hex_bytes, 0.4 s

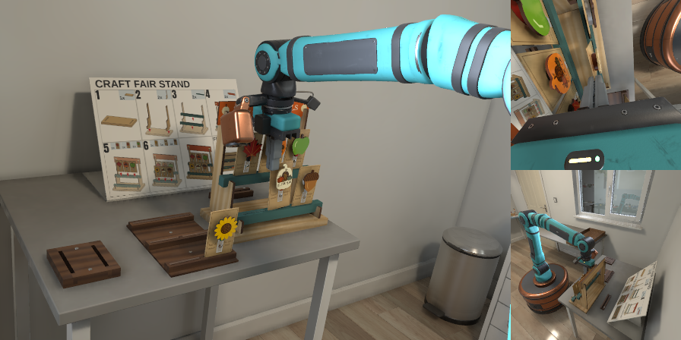R 83 354 1050, 7 100 5, 57 0 -82, 1. Camera 518, 4 33 94, 99 -13 0

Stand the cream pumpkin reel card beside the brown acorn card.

8587F883D806749802FFF
